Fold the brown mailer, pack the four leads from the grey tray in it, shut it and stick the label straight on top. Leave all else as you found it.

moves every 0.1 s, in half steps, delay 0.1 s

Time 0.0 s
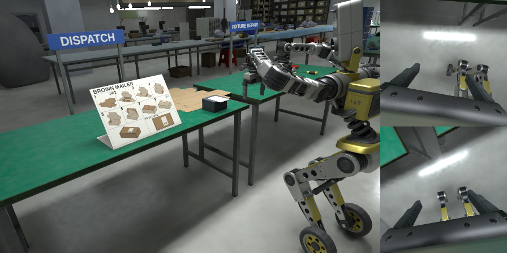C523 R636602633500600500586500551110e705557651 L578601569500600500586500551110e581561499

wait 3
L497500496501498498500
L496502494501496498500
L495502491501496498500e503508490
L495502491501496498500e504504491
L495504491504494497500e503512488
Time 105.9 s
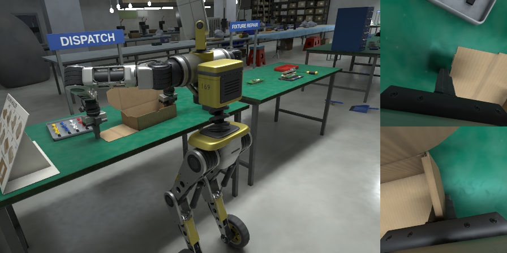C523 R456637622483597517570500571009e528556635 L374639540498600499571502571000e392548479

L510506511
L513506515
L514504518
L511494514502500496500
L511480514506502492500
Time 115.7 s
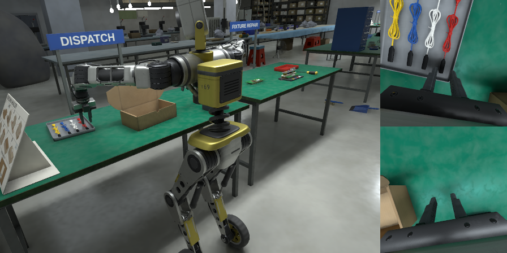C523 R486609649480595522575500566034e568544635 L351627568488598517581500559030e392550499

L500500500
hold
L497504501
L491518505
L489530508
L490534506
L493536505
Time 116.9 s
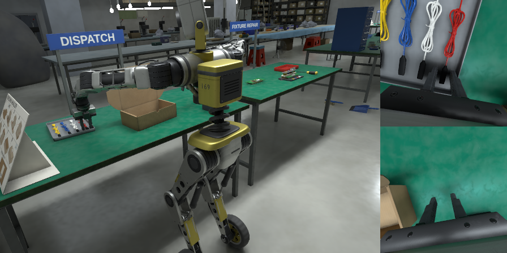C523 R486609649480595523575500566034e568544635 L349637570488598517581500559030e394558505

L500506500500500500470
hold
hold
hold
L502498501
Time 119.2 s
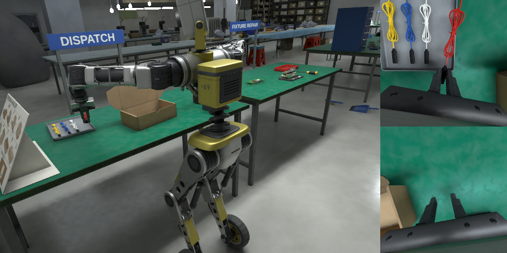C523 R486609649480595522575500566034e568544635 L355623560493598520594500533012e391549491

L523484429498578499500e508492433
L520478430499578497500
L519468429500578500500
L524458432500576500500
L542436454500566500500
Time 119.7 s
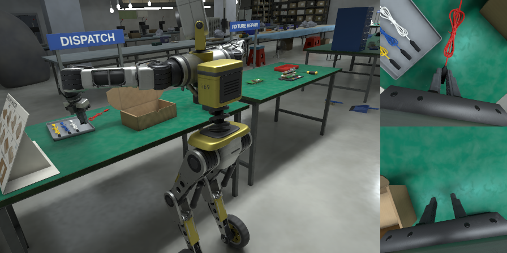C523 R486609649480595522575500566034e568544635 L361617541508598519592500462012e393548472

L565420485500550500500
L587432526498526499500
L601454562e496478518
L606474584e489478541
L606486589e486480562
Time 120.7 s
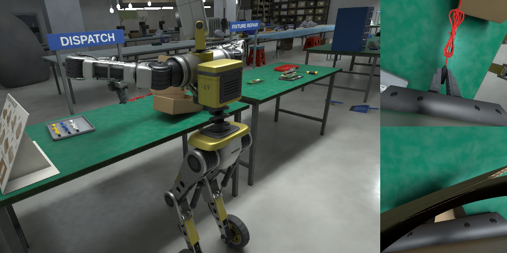C523 R486609649480595523575500566034e568544635 L409601569514598515575500434012e392539487

L555580560501514498500e506526580
L522612537e504544555
L498628519
L488616507
L489592504502500501515
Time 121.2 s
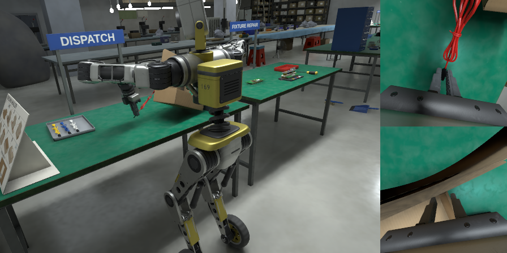C523 R486609649480595522575500566034e568545635 L418627581515598514571499430012e393548506

L494554499
L496518498
hold
hold
hold
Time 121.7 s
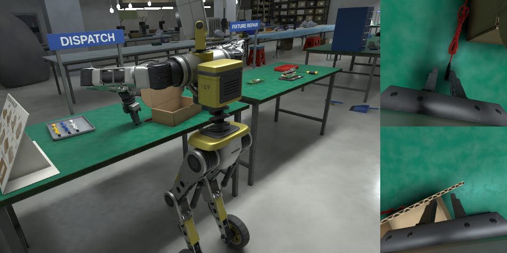C523 R486609649480595523575500566034e568544635 L417636581515598515572500430027e394555508

L500508500
L500514500500500500473
hold
L500504500
hold
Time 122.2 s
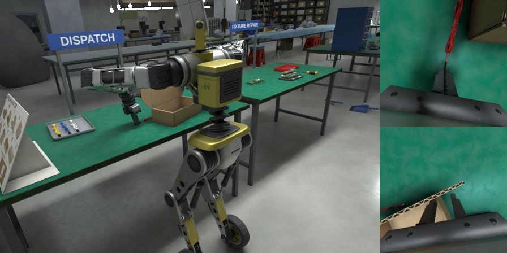C523 R486609649480595522575500566034e568544635 L417638581515598515571500430004e394556508

L498500499
L487490496
L472476489
L453466473500498500500e491474464
L439462457500496500500
R500500500 L435460446500494500500
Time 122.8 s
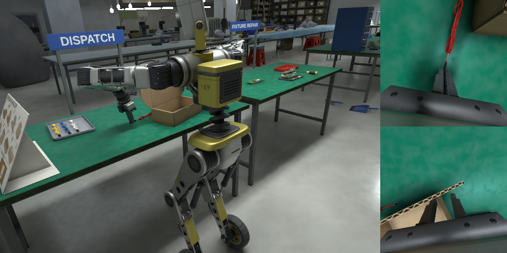C523 R486609649480595522575500566034e568545635 L409633577515598515572500431004e393553503

L437462441498494499500
L440462440498494499500
L444462437500494500500
L448460433500494500500e504484431
L454458429500494500500e509480431
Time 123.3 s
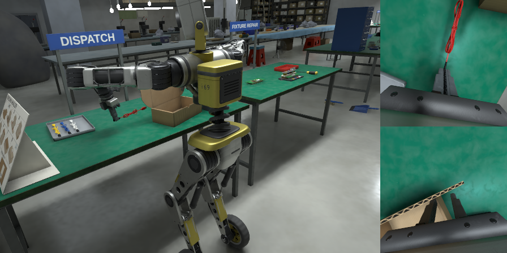C523 R486609649480595522575500566034e568545635 L393622561514598516576500435004e391549485

L460458427500494500500
L469458425498494499500
L485454424500494500500
L503456428500496500500
L508472455
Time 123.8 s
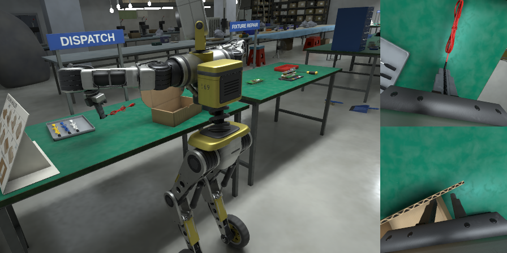C523 R486609649480595522575500566034e568545635 L385610541513598517580500439004e395546464

hold
L500502500
hold
L504500495
L533498474497510501500
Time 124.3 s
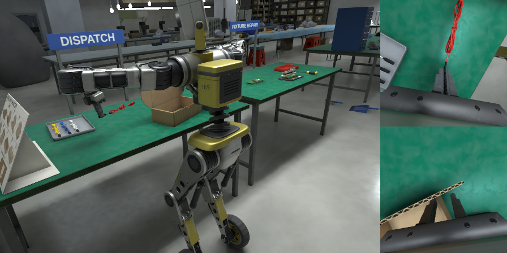C523 R486609649480595522575500566034e568545635 L386608537513598517580500439004e397546459

L566494454496520503500
L591492468496518503500
L600490499497510501500
L602490529
L598492545500500500500e477476549
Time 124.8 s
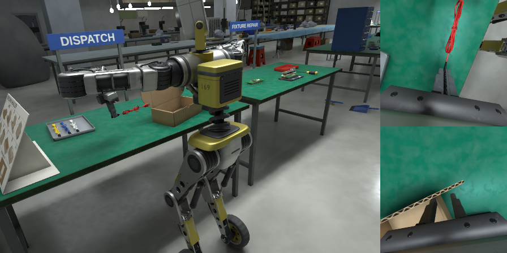C523 R486609649480595522575500566034e568545635 L406606532513598513572500431004e400547452

L594494554500496500500e471472575
L588494562500494500500
L584496569501494498500
L581496572501492498500
L576498577501492498500
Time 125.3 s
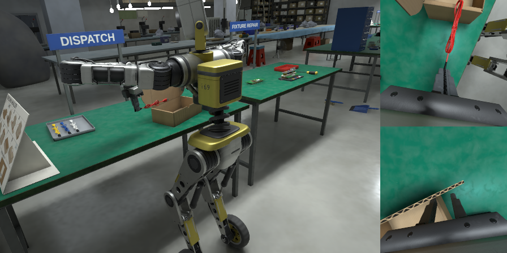C523 R486609649480595522575500566034e568545635 L431605547512599513575500434004e393541473

L575500580501492498500e501480627
L571502583501492498500e513480626
L567504583502494501500
L563510586502494501500
L560516587501494498500
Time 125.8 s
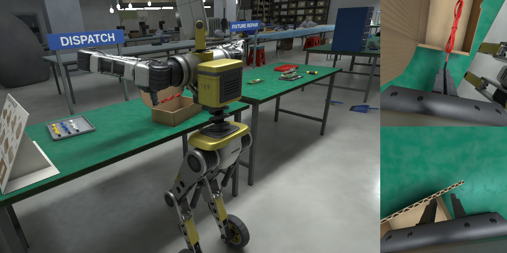C523 R486609649480595523575500566034e568544635 L450605569510599513579500439004e395537507

L551532582501494498500
L540548573
L520560545e524528547
L502564519
L493564505
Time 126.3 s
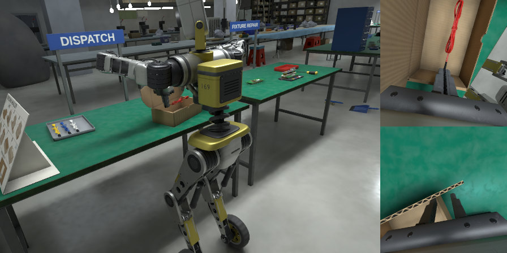C523 R486609649480595522575500566034e568544635 L461617586511599513581499442004e405543530

L492562503
L495556502
L495550502
L496542503
L497534501500500500518
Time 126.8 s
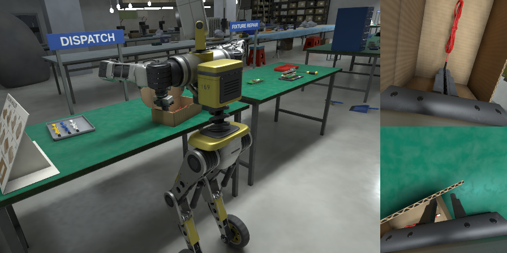C523 R486609649480595522575500566034e568545635 L460632587511598514581499442004e406552532

L499520502
hold
hold
hold
hold
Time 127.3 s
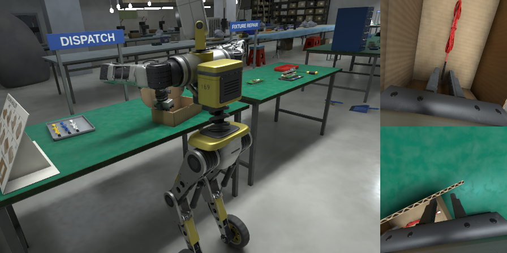C523 R486609649480595522575500566034e568545635 L460636587511598514581499442022e406555532

hold
hold
hold
L503468495e498474499
L506434492
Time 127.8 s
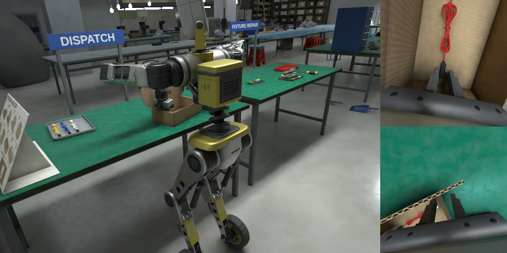C523 R486609649480595522575500566034e568545635 L460635587511598514581499442022e406555532

L508420493
L508422493
L506422492
L502424486
R504498495500496500500 L484432464500494500500e483456461
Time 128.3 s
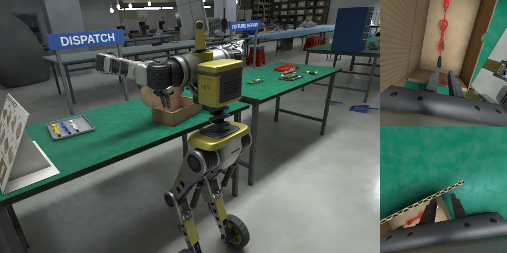C523 R486609649480595522575500566034e568544635 L461614585511598514581499442022e405543530

R509498491498494499500 L463444438499488502500e470458432
R511498487499492497500 L443464424499482502500e460474408
R509498486499492497500 L431484422498476499500e460492394
R509498486498494499500 L422496427498472499500e465502388
R511498487498494499500 L416502431500470500508e476508384
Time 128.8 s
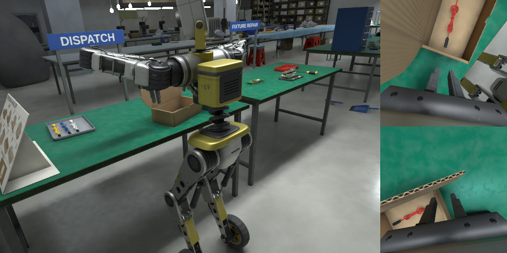C523 R488608646480596520571500570034e570544634 L448603568508598515589499455022e396535510

R511498487500494500500 L410506439500468500500e483516383
R508498488500494500500 L406508446501468498500e494518388
R508500488498494499500 L403512453503466499500e503520397
R509500486499494497500 L401512461504466502500e508520409
R509500486499494497500 L398512468504466502500e512518424
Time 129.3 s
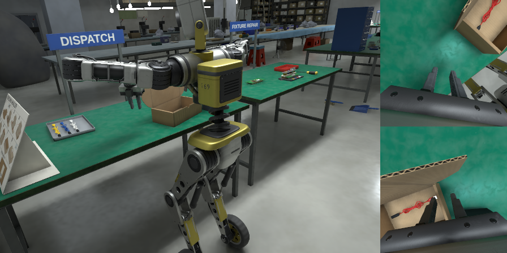C523 R491608643479596518567501574034e573545633 L422605553504598519599499484030e392539479

R509500486498494499500 L394512476504466500500
R509500486498496499500 L393514482504466500500
R508500488498496499500 L392516488504466502500
R508502488498496499500 L393516495505466503500
R509504486501496498500 L394518502507468503500
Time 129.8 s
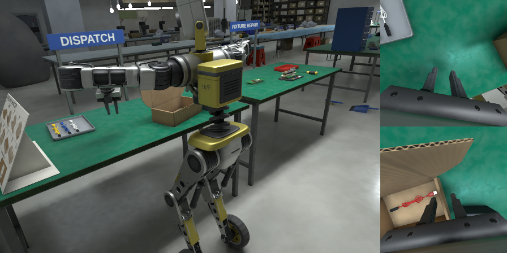C523 R493608639480597516564501577034e575545632 L394609548497597523599499516030e395544464

R509504486501494498500 L393518506507468503500
R509504486 L395520511505470503500e492498525
R508504488498496499500 L396524519505472503500
R508506488498496499500 L397526524507474503500
R506508487498496499500 L400530527506476505500
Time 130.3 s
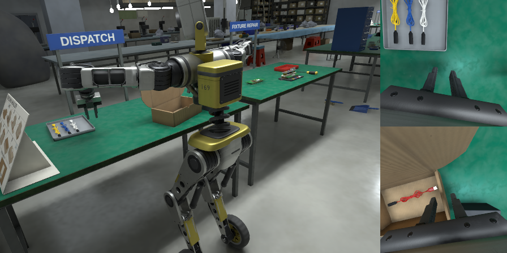C523 R495609636480597515560500580034e577546631 L365615552488596527590499543030e394546469

R505510489 L405536532506478505500
R503512493500498500500 L411548537505484504500
R503514495 L424552539504488502500
R501510498 L457536526
L486514511
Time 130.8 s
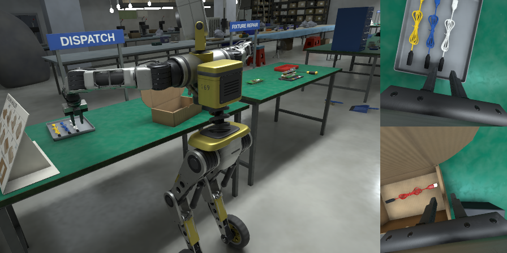C523 R496612634480597514559500581034e578547631 L342626560482594528582499557030e391552486

L501500503501500503500
hold
R500500500
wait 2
R500498500
hold
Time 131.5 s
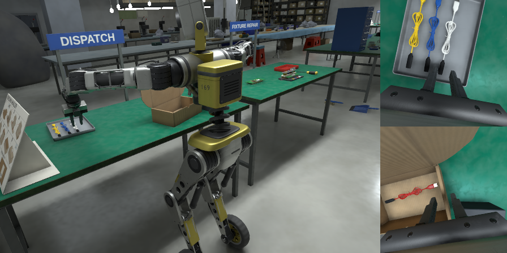C523 R496612634480597514559500581034e578547631 L342627561480594529582500557030e391554488

hold
hold
R500524500
R500550500e491508505
R502560501e487508505
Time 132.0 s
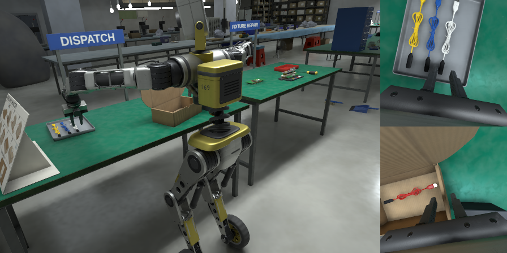C523 R496615634480597514559500581034e578548631 L342627561480594529582500557030e391554488

R502554501500498500500
R502534501
R500512500
hold
R500500500500500500474
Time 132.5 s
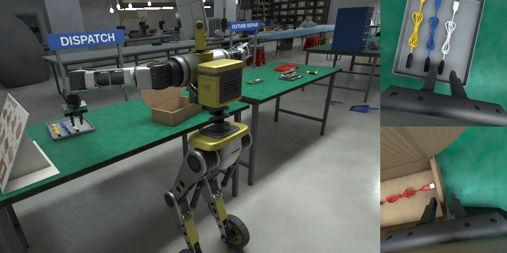C523 R496625634480597514558500581034e576550632 L342627561481594529582500557030e391553489

hold
hold
hold
hold
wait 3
R497498501500500500497
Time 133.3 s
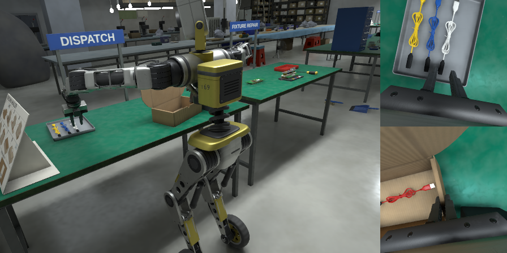C523 R496625634480597514558500581009e576550632 L342627561481594529582500557030e391553489

R487498498500502500505
R475498497500504500500
R458498495500506500500
R444498495500508500500
R434498495500510500500
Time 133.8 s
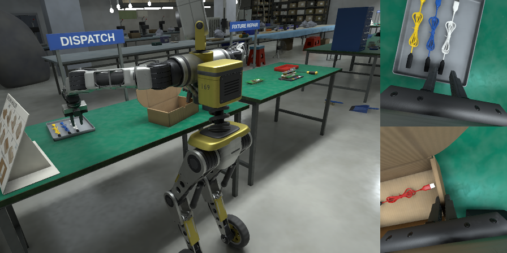C523 R489625633481597515561500579009e570549634 L342627561480594529582500557030e391553489

R428500492500510500500
R425500490500510500500
R424498492500510500500
R426498493499510502500
R428500492499510502500e428500497
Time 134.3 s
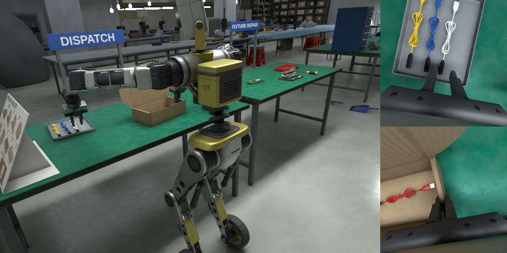C523 R470624632483597516568500573009e549550638 L342627561480594529582500557030e391553489

R434500490502508501500e430498493
R442500492502506501500e440500491
R453500495500506500500
R466500497500506500525
R481500498
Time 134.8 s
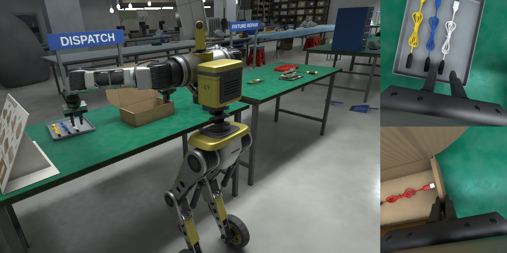C523 R454625630484597517573500568010e531551636 L342627561480594529582500557030e391553489

hold
hold
R502496501
R502474501
R500450500
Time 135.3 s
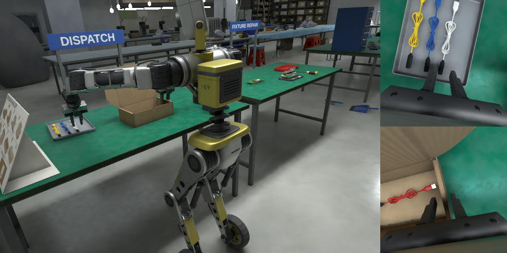C523 R453624630484597518574500568034e529551635 L342627561481594529582500557030e391553489

R500438500
R500440500
R499464502
R500488500
R500500500
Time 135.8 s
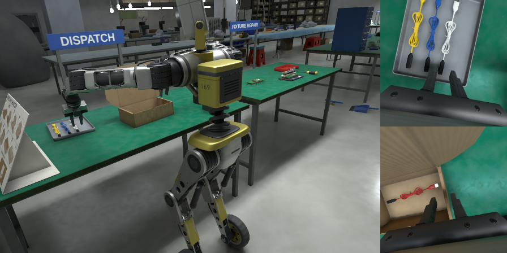C523 R453611630484597518574500568034e531545636 L342627561480594529582500557030e391553489

hold
L497502501
L492514503
L487526505500502500500
L485532504
L489534504500502500500
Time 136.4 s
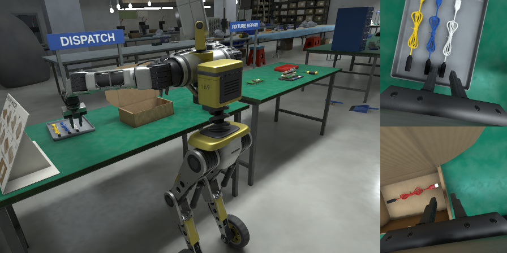C523 R453611630484597518574500568034e531545636 L340630562481594529583500556030e391555491

L495536502500504500500
L497534501
L498522499
hold
L500506500500500500470
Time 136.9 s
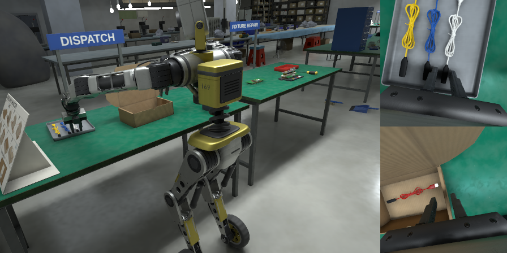C523 R453611630484597518574500568034e531545636 L338637562481594529584500555029e392560495

hold
hold
hold
L504490500
L505458498e496468485
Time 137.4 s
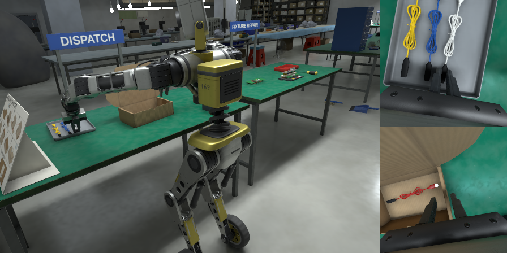C523 R453611630484597518574500568034e531545636 L338637562481594529584500555012e392560494

L505430494
L511422487
L511442487
L504472495
L502494501
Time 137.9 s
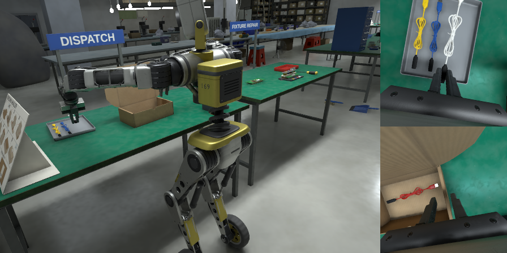C523 R453611630484597518574500568034e531545636 L340622560481594529584500555012e391552487

hold
hold
R515482516501486503500 L519498478500516500500
R529464532504474506500 L537496456500530500500
R532458535505470507500 L545492444500536500500
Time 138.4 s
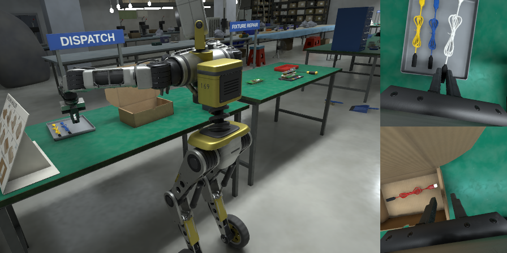C523 R455609632481597517569500572034e533544636 L343622557484594530588500548012e391551485

R525464532507470508500e554482504 L546494447500536500500
R517470528506472510500e550488502 L543498447500536500500e513494435
R516472526506472510506 L544496446501536498500
R515474525506472512500 L544492446501536498500
R511474523506470512500 L541494447498536499500
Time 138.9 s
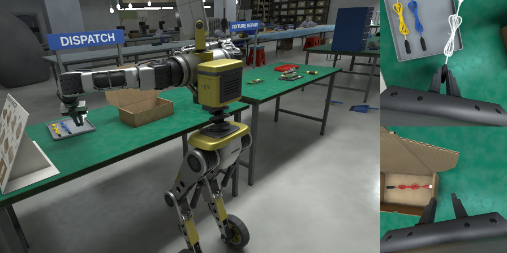C523 R461600640469593516547500588040e548542637 L355620542495594534599500516012e395550465

R509476522506470512500 L542490449498536499500
R507478523505472513500 L543484452500536500500
R505480522504472515500 L545474457500536500500
R506480520504472515500 L548462470500536500500
R504480520502472514500 L551450505501532498500
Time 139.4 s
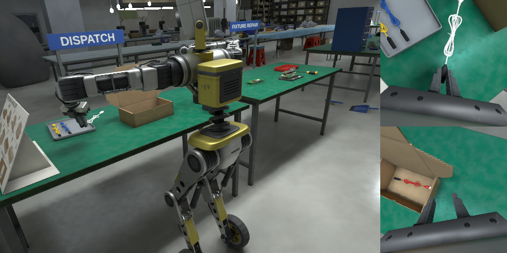C523 R463593646453588510521500598040e560543636 L367615529506594534598500483012e401550451

R502482519501472512500 L554442539501526498500
R499482520500472513500 L554452568498522499500
R498484517500470513500 L553468583498520499500e472484553
R497484516499470515500 L555482589500518500500e471482566
R495486515499472515500e500506500 L558492588502520501500
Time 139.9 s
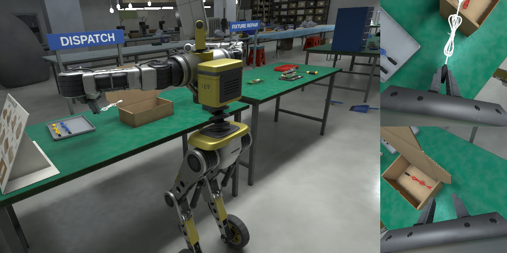C523 R463588651442581496494500600040e565546635 L381603543514594531592499460012e398548456

R493488514498472513500e495508502 L560498587500522500500
R489484514498472513500e485510504 L563502586501522498500
R489492514497470512500e476510504 L564508584501522498500
R487492514496470513500e471512506 L564510584502522501500
R483488512496472513500 L565510582502524501500
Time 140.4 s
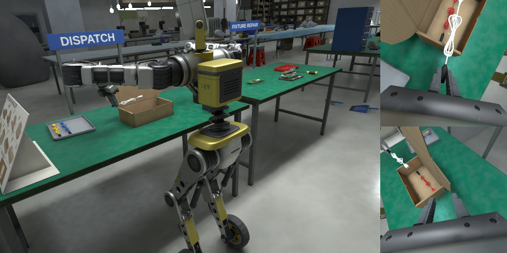C523 R461585655436573478468501595040e562549636 L398604566520594527582499443012e392544477

R480492510495472511500 L566514580500524500500
R474496508495470511500 L562524579501522498500
R472498507495472511500 L557536572500520500500
R481498502497484507500 L535550543498512504500
L513564515497504505500
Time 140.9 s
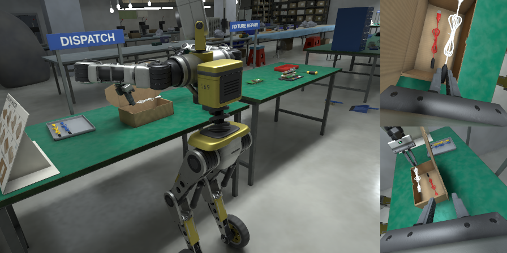C523 R455583657436565458445501583040e549552638 L415610586525594522568499427012e393547501

L501572498495500506500e504520520
R500500500500500500500 L500572496492500507500
R501502503 L499566497494500508500
L502560496494500508500
L502550496495500506500
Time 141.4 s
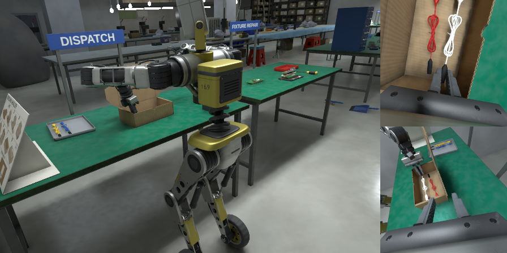C523 R455583658436564457444500583040e547553638 L416629586519597517568500427012e394553508

L503540499496500505515
R500500500 L499524497
L500510500496500503500
hold
hold
